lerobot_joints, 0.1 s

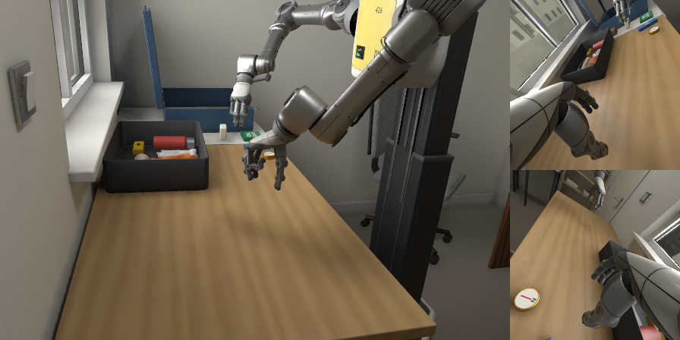R joints 38 87 -76 129 67 -21 -7, 454 -310 144, 2 2 -100, 47 88 3, 66, tips 12 10 134, 26 92 135, 7 92 135, -11 44 71. L joints 77 77 -124 114 2 -2 71, 518 283 152, 0 0 -100, -56 83 0, 69, tips 12 -8 134, 26 -93 135, 7 -94 136, -11 -44 71. Torso joints 832. Base. Camera 789 1218 551, -23 -90 -36, -97 23 5
{"right_j1.pos": 38.0, "right_j2.pos": 86.6, "right_j3.pos": -76.0, "right_j4.pos": 129.4, "right_j5.pos": 67.0, "right_j6.pos": -21.1, "right_j7.pos": -6.7, "right_grip.pos": 64, "right_thumb_x.pos": 11.9, "right_thumb_y.pos": 9.9, "right_thumb_z.pos": 134.1, "right_index_x.pos": 25.9, "right_index_y.pos": 92.1, "right_index_z.pos": 135.3, "right_middle_x.pos": 6.8, "right_middle_y.pos": 92.1, "right_middle_z.pos": 135.0, "right_ring_x.pos": -10.8, "right_ring_y.pos": 43.5, "right_ring_z.pos": 71.0, "left_j1.pos": 76.7, "left_j2.pos": 77.5, "left_j3.pos": -124.2, "left_j4.pos": 114.4, "left_j5.pos": 2.4, "left_j6.pos": -2.1, "left_j7.pos": 70.9, "left_grip.pos": 66, "left_thumb_x.pos": 11.6, "left_thumb_y.pos": -8.3, "left_thumb_z.pos": 134.2, "left_index_x.pos": 26.0, "left_index_y.pos": -93.3, "left_index_z.pos": 135.3, "left_middle_x.pos": 7.3, "left_middle_y.pos": -93.6, "left_middle_z.pos": 135.5, "left_ring_x.pos": -10.8, "left_ring_y.pos": -43.7, "left_ring_z.pos": 71.4, "t1.pos": 832.4, "forward.pos": 0.0, "left.pos": 0.0, "turn_left.pos": 0.0}

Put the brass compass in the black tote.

{"right_j1.pos": 35.1, "right_j2.pos": 86.6, "right_j3.pos": -77.0, "right_j4.pos": 131.2, "right_j5.pos": 63.8, "right_j6.pos": -20.1, "right_j7.pos": -8.6, "right_grip.pos": 65, "right_thumb_x.pos": 12.0, "right_thumb_y.pos": 9.7, "right_thumb_z.pos": 134.1, "right_index_x.pos": 25.8, "right_index_y.pos": 91.5, "right_index_z.pos": 135.3, "right_middle_x.pos": 6.8, "right_middle_y.pos": 92.3, "right_middle_z.pos": 135.0, "right_ring_x.pos": -10.8, "right_ring_y.pos": 43.5, "right_ring_z.pos": 71.1, "left_j1.pos": 76.7, "left_j2.pos": 77.5, "left_j3.pos": -124.2, "left_j4.pos": 114.4, "left_j5.pos": 2.4, "left_j6.pos": -2.2, "left_j7.pos": 70.9, "left_grip.pos": 67, "left_thumb_x.pos": 12.2, "left_thumb_y.pos": -8.6, "left_thumb_z.pos": 134.2, "left_index_x.pos": 26.0, "left_index_y.pos": -93.5, "left_index_z.pos": 135.3, "left_middle_x.pos": 7.2, "left_middle_y.pos": -93.8, "left_middle_z.pos": 135.6, "left_ring_x.pos": -10.8, "left_ring_y.pos": -43.7, "left_ring_z.pos": 71.5, "t1.pos": 832.4, "forward.pos": 0.0, "left.pos": 0.2, "turn_left.pos": 0.0}
